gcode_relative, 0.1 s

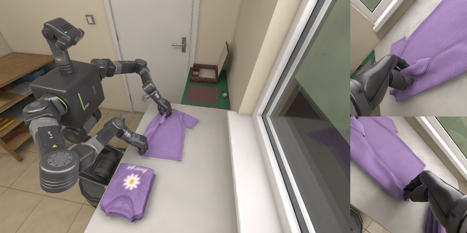R 398 -118 24, 0 0 -100, 98 17 0, 0, tips 15 40 126, 22 53 126, 4 50 125, -13 47 122, -28 49 110. L 457 192 16, 0 0 -100, -98 21 0, 15, tips 15 -35 123, 21 -65 125, 4 -66 125, -12 -61 122, -28 -63 110. Base. Camera 666 -626 749, -12 74 -66, 99 16 1

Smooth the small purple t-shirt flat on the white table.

T2 G91 G1 X-3.2 Y0.8 Z0.0 A0.0 B0.0 C0.0 S20.4
T2 M100 (thumb) 0.0 2.2 0.1
T2 M100 (ring) 0.0 -2.6 0.0
T2 M100 (little) 0.0 -2.7 0.0
